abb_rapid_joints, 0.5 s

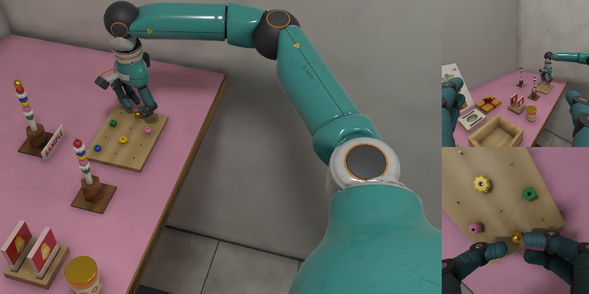R joints 121 84 -86 71 -77 90 -137, 595 -437 837, -1 1 -100, 87 -49 -2, 17, tips 0 -18 130, 12 16 130, -12 17 131. L joints 53 66 56 127 -68 78 -87, 399 274 1151, 61 -79 -7, -80 -60 -6, 126, tips 0 75 145, 12 -74 147, -12 -74 147. Torso joints 300. Base. Camera 162 346 1654, 20 -65 -73, -96 -29 0
T_ROB_R: MoveAbsJ [120.7,83.9,-85.7,70.9,-76.6,90.3,-136.9], vmax, fine, tool0;
T_ROB_R: g_MoveTo 16.9;
T_ROB_R: Set_thumb [0.0,-17.6,129.7];
T_ROB_R: Set_index [11.5,16.1,130.2];
T_ROB_R: Set_middle [-11.5,16.6,130.6];
T_ROB_L: MoveAbsJ [53.4,66.1,55.9,126.9,-68.1,78.2,-87.5], vmax, fine, tool0;
T_ROB_L: g_MoveTo 126.1;
T_ROB_L: Set_thumb [0.0,75.2,145.4];
T_ROB_L: Set_index [11.5,-74.1,146.5];
T_ROB_L: Set_middle [-11.5,-74.1,146.5];
Set_torso [300.3];
Set_base [0.0,0.0,0.0];

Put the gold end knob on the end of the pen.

T_ROB_R: MoveAbsJ [117.9,83.5,-85.8,71.3,-76.8,87.3,-136.9], vmax, fine, tool0;
T_ROB_R: g_MoveTo 17.1;
T_ROB_R: Set_thumb [0.0,-17.8,130.2];
T_ROB_R: Set_index [11.5,16.0,130.3];
T_ROB_R: Set_middle [-11.5,16.5,130.6];
Set_base [-0.1,-0.1,0.0];
